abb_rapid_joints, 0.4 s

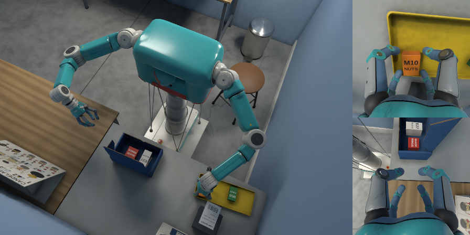R joints 42 60 -26 96 104 -83 75, 473 -260 202, 2 64 -76, 77 -50 -40, 44, tips 0 -29 123, 28 0 123, 0 29 123, -29 0 123. L joints 48 61 -55 82 76 -80 -4, 491 401 24, -1 -1 -100, -84 54 1, 64, tips 0 39 123, 39 0 123, 0 -39 123, -39 0 123. Torso joints 443. Base. Camera 806 362 1435, -40 -18 -90, -45 89 2
T_ROB_R: MoveAbsJ [42.4,60.1,-25.9,96.4,104.5,-82.8,74.9], vmax, fine, tool0;
T_ROB_R: g_MoveTo 44.0;
T_ROB_R: Set_thumb [0.0,-28.6,123.1];
T_ROB_R: Set_index [28.3,0.0,123.3];
T_ROB_R: Set_middle [0.0,28.8,123.3];
T_ROB_R: Set_ring [-28.6,0.0,122.9];
T_ROB_L: MoveAbsJ [48.5,60.5,-55.3,82.0,75.9,-79.8,-4.4], vmax, fine, tool0;
T_ROB_L: g_MoveTo 63.9;
T_ROB_L: Set_thumb [0.0,38.6,122.7];
T_ROB_L: Set_index [38.7,0.0,122.7];
T_ROB_L: Set_middle [0.0,-38.7,122.7];
T_ROB_L: Set_ring [-39.1,0.0,123.3];
Set_torso [443.4];
Set_base [0.0,0.0,0.0];

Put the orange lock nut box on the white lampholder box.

T_ROB_R: MoveAbsJ [42.4,60.1,-25.9,96.3,104.5,-82.8,74.9], vmax, fine, tool0;
T_ROB_R: g_MoveTo 43.6;
T_ROB_R: Set_thumb [0.0,-28.8,123.2];
T_ROB_R: Set_index [28.7,0.0,123.4];
T_ROB_R: Set_middle [0.0,28.7,123.4];
T_ROB_R: Set_ring [-28.9,0.0,123.0];
T_ROB_L: MoveAbsJ [48.6,59.6,-55.5,80.3,75.6,-79.4,-5.7], vmax, fine, tool0;
T_ROB_L: g_MoveTo 53.1;
T_ROB_L: Set_thumb [0.0,34.1,122.4];
T_ROB_L: Set_index [33.1,0.0,122.5];
T_ROB_L: Set_middle [0.0,-33.1,122.4];
T_ROB_L: Set_ring [-32.9,0.0,122.3];
Set_base [0.1,0.0,0.0];
